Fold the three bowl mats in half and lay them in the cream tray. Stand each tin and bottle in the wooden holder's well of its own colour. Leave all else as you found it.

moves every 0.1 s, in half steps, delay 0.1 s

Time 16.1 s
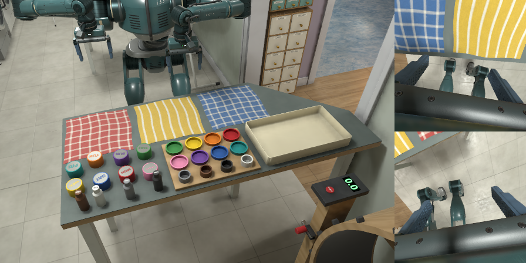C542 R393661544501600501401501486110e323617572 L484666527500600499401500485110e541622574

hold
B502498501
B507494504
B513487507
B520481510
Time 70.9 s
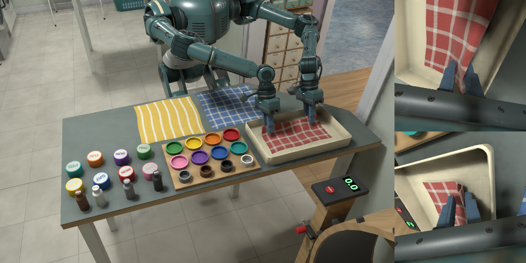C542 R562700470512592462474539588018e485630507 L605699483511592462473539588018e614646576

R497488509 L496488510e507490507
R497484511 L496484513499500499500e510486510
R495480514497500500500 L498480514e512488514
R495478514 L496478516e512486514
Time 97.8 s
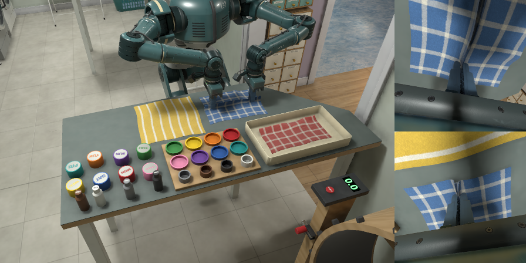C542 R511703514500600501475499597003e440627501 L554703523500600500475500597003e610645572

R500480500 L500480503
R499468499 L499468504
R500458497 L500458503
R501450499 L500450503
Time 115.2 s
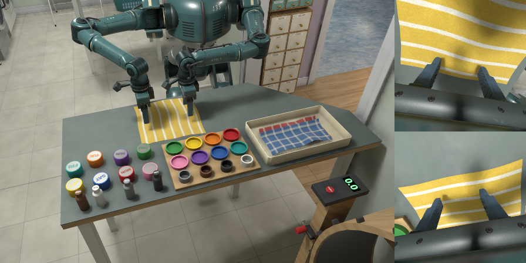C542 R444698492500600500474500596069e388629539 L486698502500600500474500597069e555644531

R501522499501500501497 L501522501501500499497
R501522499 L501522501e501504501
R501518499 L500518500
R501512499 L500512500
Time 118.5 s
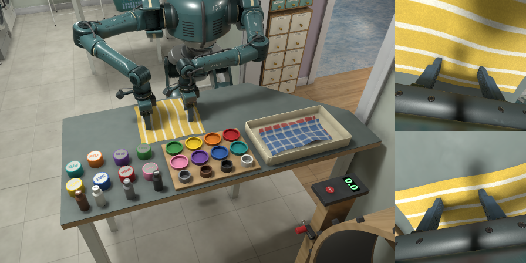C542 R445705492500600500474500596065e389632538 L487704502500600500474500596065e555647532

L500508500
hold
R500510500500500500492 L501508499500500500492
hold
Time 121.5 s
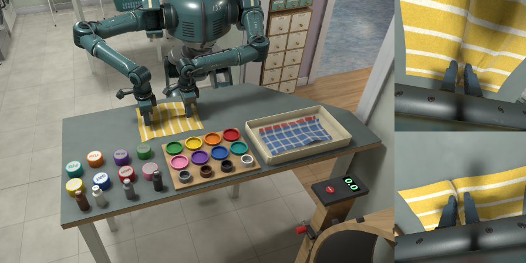C542 R445705491499600500473500596014e389632538 L486704502499600500474500597015e555647532

R500502500500500500504
R500500500
R500496500500500500525
R499494501
R497494506
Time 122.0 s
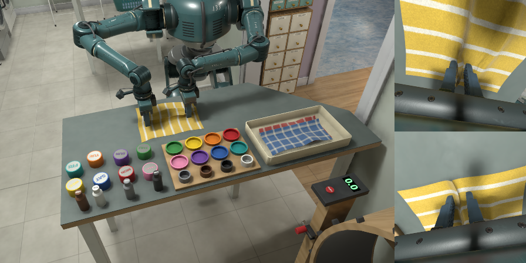C542 R445705491499600500473500596031e389631538 L486704502499600500474500597015e555647532

R499498507
hold
hold
hold
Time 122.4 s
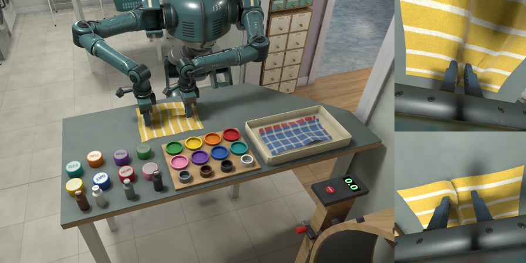C542 R445704493499600500473500596040e388631538 L486704502499600500474500597015e555647532

R500502500
R500506500 L500504500
R500508500 L500506500
R500508500
R500508500 L500508500
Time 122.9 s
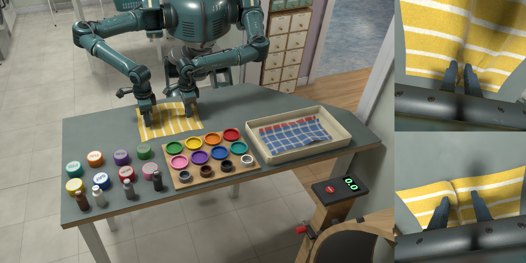C542 R445705493499600500473500596040e388632538 L486704502499600500474500597015e555647532

R500508500
hold
hold
L500506500
hold
hold
L500508500
hold
hold
R500508500500500500492
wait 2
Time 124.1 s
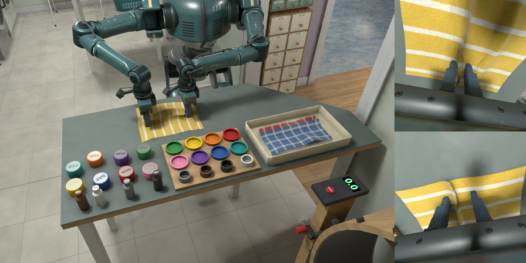C542 R445705493499600500473500596033e388632538 L486704502499600499474500597015e555647532

R499506499 L500506500
R499506499500500500490
hold
R500508500 L500508500
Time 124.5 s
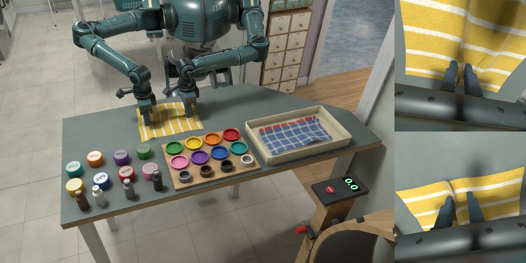C542 R445705493499600500473500596024e388632538 L486704502499600499474500597015e555647532

hold
R500508500500500500490
L500506500
hold
L500508500
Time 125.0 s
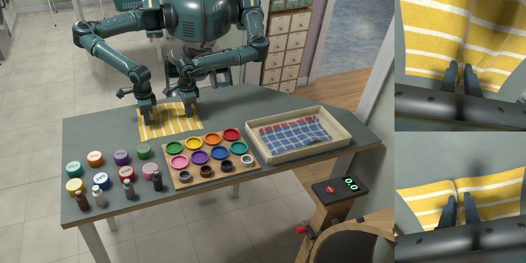C542 R445705492499600499473501596015e388632538 L486704502499600499474500597015e555647532

R499506501503500500492 L500508500500500500492
R499508501503500500492 L500506500500500500492
L500506500500500500493
hold
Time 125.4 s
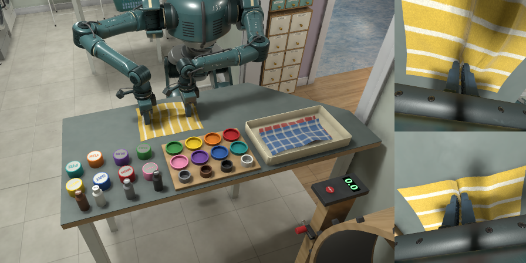C542 R445705492500600500473500596006e389632538 L486704502499600499474501597006e555647532

L500508500
hold
hold
hold
L500506500
R497510503
hold
R497508503 L500508500
hold
hold
hold
L500506500
hold
hold
L500508500
hold
R497510503
hold
L500506500
R497508503
L500508500
hold
hold
L500506500
hold
L500508500
hold
R497510503
L500506500
hold
R497508503 L500508500
hold
hold
hold
L500506500
hold
L500508500
hold
hold
R497510503 L500506500
hold
L500508500
R497508503
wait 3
L500506500
hold
hold
L500504500
R497504503
L500500500
R497502503
R497498503 L500498500500500500495
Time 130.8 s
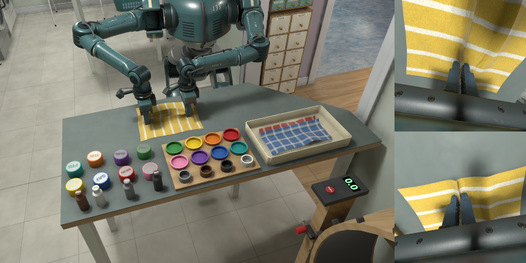C542 R445705492500600500473500596006e388632538 L486704502499600499474500597005e555648532

R499498501500500500495 L500496500
R500496500 L500494500
R500496500 L500496500
R500496500 L500496500
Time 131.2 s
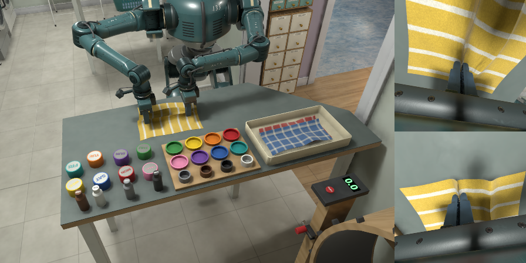C542 R445704493500600500473500596002e388632539 L486703502499600499474500597003e555647532

R499496499 L500496500
hold
hold
R500500500
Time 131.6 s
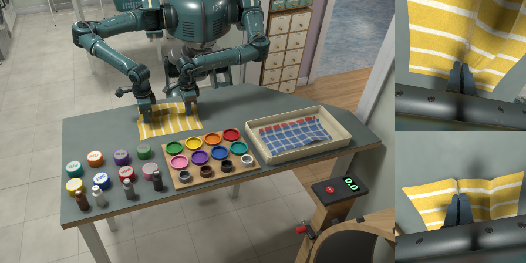C542 R444704493500600500473500596002e388632539 L486703502499600499474500597003e555647532

L500500500
R500498500 L500498500
R500492500 L500490500
R500482500 L499482501501500499500
R500470500 L499472501
R501460499 L499462501
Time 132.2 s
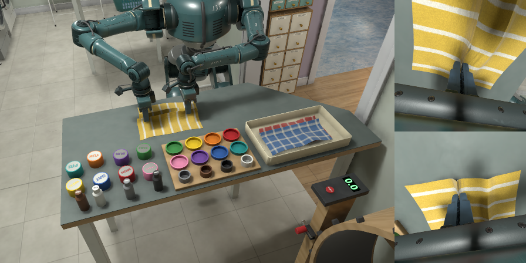C542 R444700492500600500473500596002e388630539 L486699502500600500474500597003e555645531

R500452500500502500500 L501452501
R500448500 L501448501501502499500
R501448499500502500500 L500450500
R501452499 L500452500
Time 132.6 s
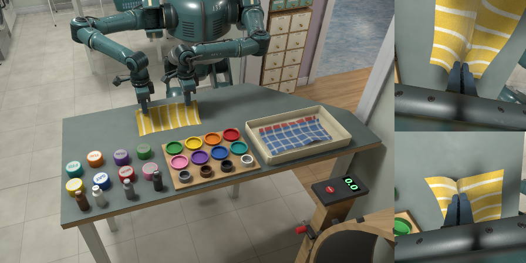C542 R445689492500600500474500597002e387627541 L486688503500600500475500597003e554640531

R500454500500502500500 L500454500500502500500
R501456499500504500500 L501456499
R504458498e507478498 L506458497500502500500e501470501
R511458497499502501500 L513458495500504500500
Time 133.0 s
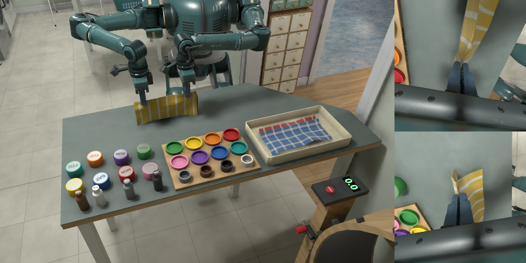C542 R445679492500600500476500597002e388623541 L487678502500600500476500597003e554634531

R521458498497504500500 L524458495499504499500
R530458498497506500500 L532460492499504499500
R538460498497506500500 L541462489497506500500
R542466499497506500500 L546466489496506499500
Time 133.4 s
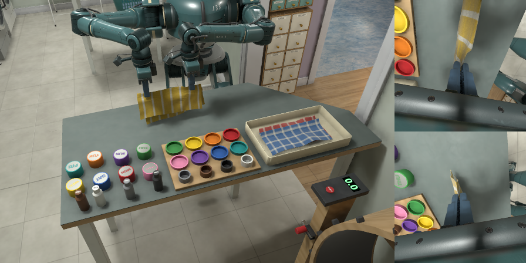C542 R451669492500600498480502598002e392619538 L493669501500600499480501598003e560629532

R544472500496506499500 L546472492496506499500
R544478503497506497500 L548478493499506499500
R544486506499506499500 L547486495499506499500e541480509
R543492505497508500500 L545490496499508499500e546474513
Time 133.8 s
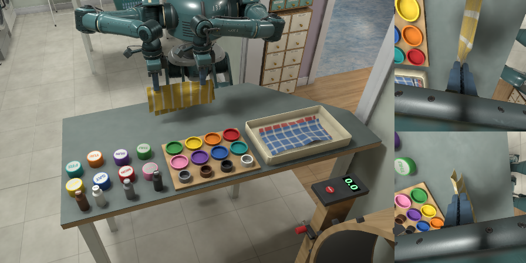C542 R461664492500600496484504599002e398616535 L504664499501600496485504599003e569626533

R544492509497508500500 L548492499497508500500e544480512
R546492510497506500500 L547494500497506500500
R548494510496506499500e531480488 L550494500499506499500
R548496513496508499500 L551494502499508499500
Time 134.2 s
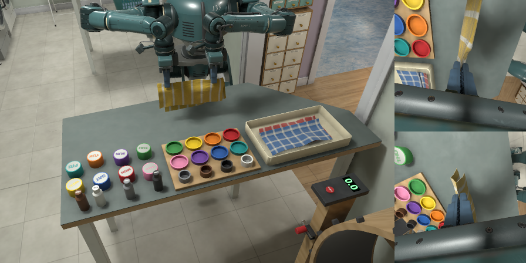C542 R471663495500600494490506599002e404612531 L515662499501600494490506599003e579624536

R546496513497508500500 L548496502497508500500
R541498512499506499500 L542500502499506499500
R533500509499506499500 L533500501499506499500
R521500507 L521500501
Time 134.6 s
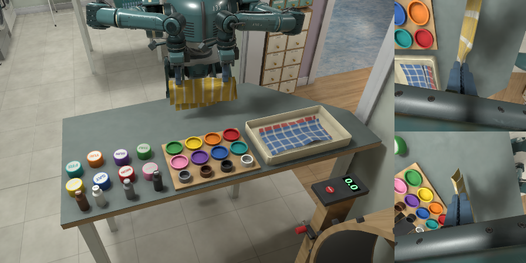C542 R481662497500600492495508600002e410610529 L524661499501600493495508600003e587625539

R510500504 L510500501
hold
hold
hold
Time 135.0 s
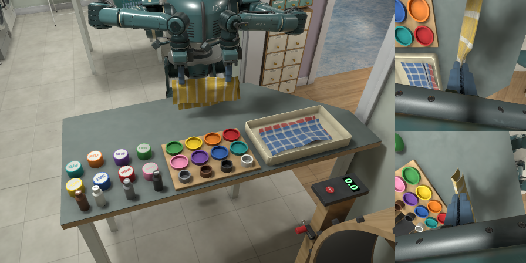C542 R482662498500600492495508600002e411610528 L525661500501600492496508600003e588625539

hold
hold
hold
B500500504
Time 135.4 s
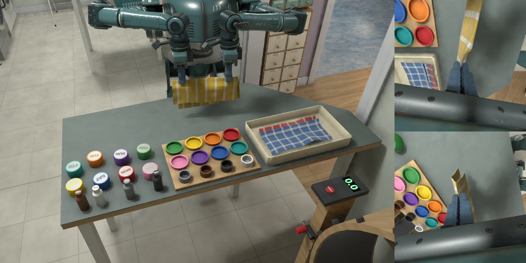C542 R482662498500600492495508600002e411610528 L525661500501600492496508600003e588625539

B500500517
B500500534
L503500500 B500500550
B500500559
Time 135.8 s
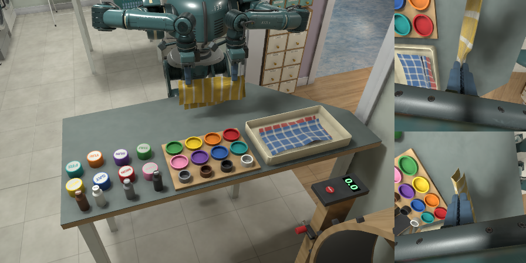C542 R493662497501600492486508599002e420610520 L536661503502600493486508599003e595625548

B500500563
B500500560
B500500553
B500500539
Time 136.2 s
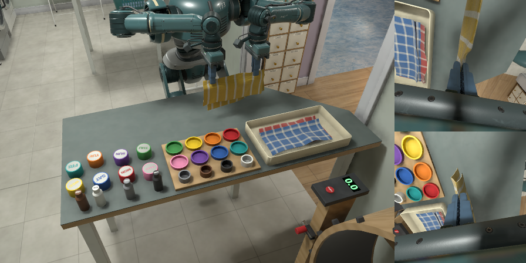C542 R515662498502600492468508594002e438610508 L556661511503600493468508595003e605625567

B500500522
hold
hold
hold
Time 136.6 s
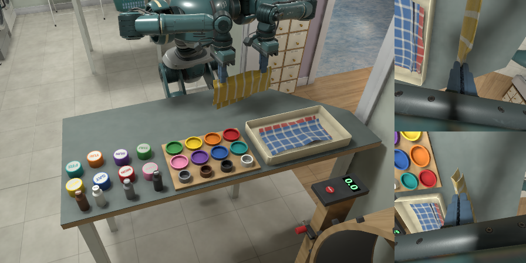C542 R519662498503600492465508593002e442610505 L559661514503600493465508593003e607625571

hold
hold
hold
R508500497 L508500497
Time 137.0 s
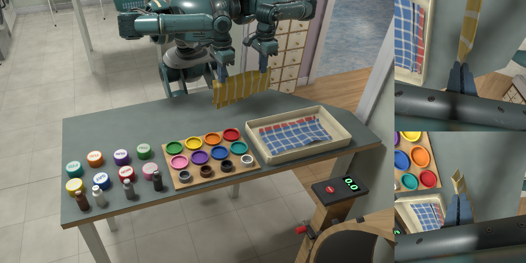C542 R519662498503600492465508593002e442610505 L559661514503600493465508593003e607625571

R520498494499502499500 L521498492499502499500
R531496491496502499500 L534498488496502499500
R541496489494502500500 L542498485496502499500
R549496483493504499500 L552498477493502499500
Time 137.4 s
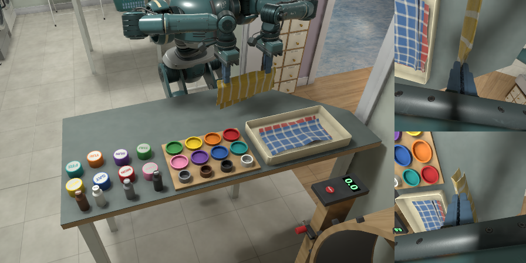C542 R525662497503599490466510593002e449609505 L566661511504600491466510594003e609625573

R555498477493504496500 L556498473491504497500
R555498475493502496500 L557496472491504497500
R550498473490502496500 L556498470491502497500
R549498472489502497500 L553498468490502496500
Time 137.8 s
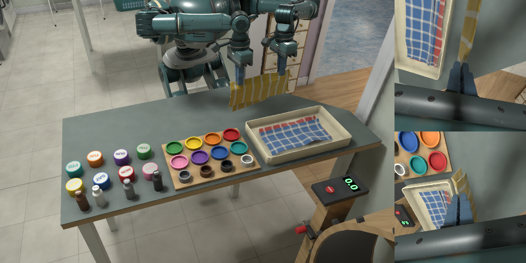C542 R537661491505599484469517593002e459609505 L578660505505599485469516594003e612626576

R549498469489502497500 L549498466490502496500
R546498466490502496500 L547500465489502495500
R542498465489502495500 L546500463487502496500
R540498466487502496500 L542498462487502496500e501496501
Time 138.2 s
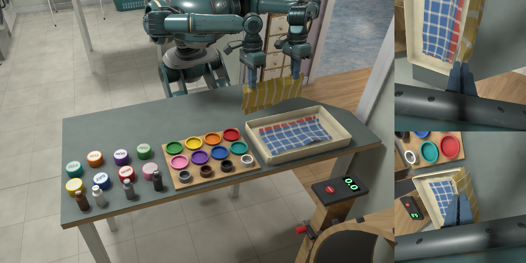C542 R547661484507597476471525592002e469609507 L589660497507597476471525593003e613627577

R539498465487502496500 L540498461487502496500
R534498461487500496500 L537498458487500496500
R533500460487500496500 L534500458487500496500
R530500457487500496500 L530500457487500496500
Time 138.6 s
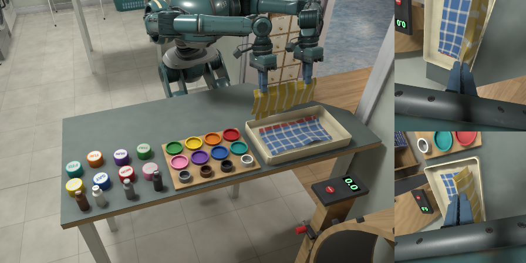C542 R556660475510594467472534590002e477611508 L598660488510594467473534590003e612627576

R527502457487500496500 L530502454486500495500
R527504454486500495500 L530506451486500495500
R528506450483500495500 L527508451484500496500
R528510447483500495500 L528510450483500495500
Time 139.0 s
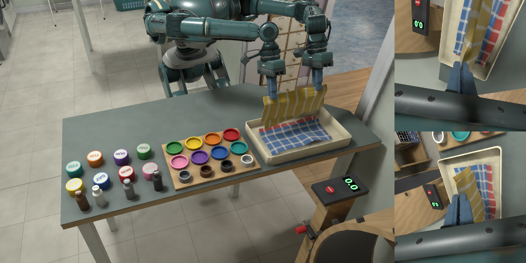C542 R562661465513590458474544586002e483614510 L604661478512590458474544586003e609629572

R526512447483500495500 L527512446481500493500
R524514443480500495500 L524514443481500493500
R524514443480500495500 L523514444481500493500
R520512447483500495500 L520512450483500495500
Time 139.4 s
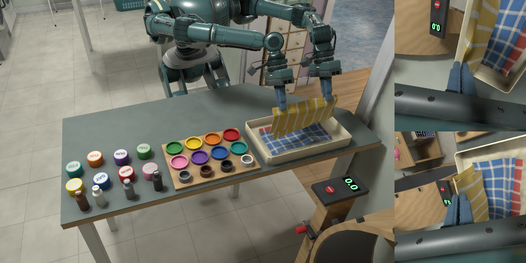C542 R568664453516583446476557579002e489619511 L610664465516583446476556579003e605633568

R514512453486500495500 L516512454484500496500
R509510464487500496500 L510508463487498496500
R505506474491500497500 L506504476491498497500
R504500487496500499500 L503502489496500499500
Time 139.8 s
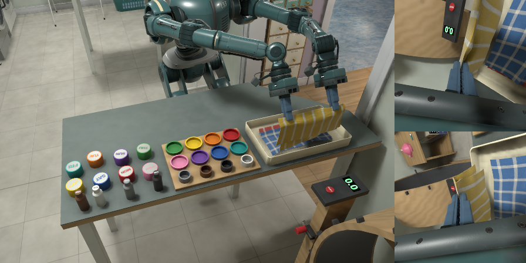C542 R570667444519577439478564574002e493623512 L612666457519577439477564574003e601635565

hold
hold
hold
hold
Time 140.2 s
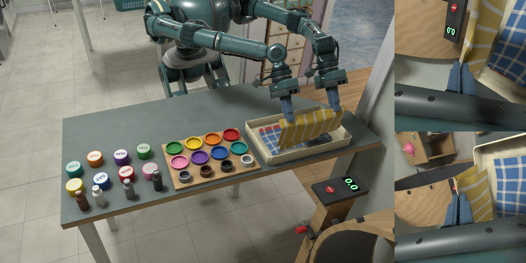C542 R570667444519576438478564573002e493623512 L612666457519577439478564573003e601635565

hold
hold
hold
hold
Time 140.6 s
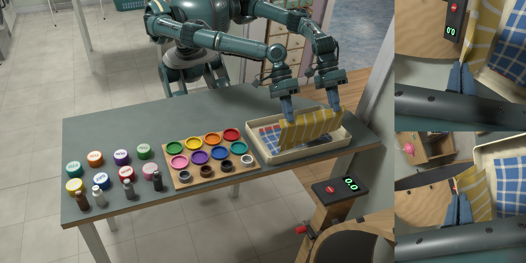C542 R570667444519577438478564573002e493623512 L612666457519577439478564573003e601635565

hold
hold
hold
hold
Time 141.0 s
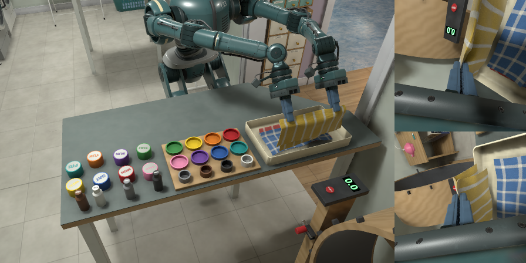C542 R570667444519577438478564573002e493623512 L612666457519577439478564573003e601635565

hold
hold
hold
hold
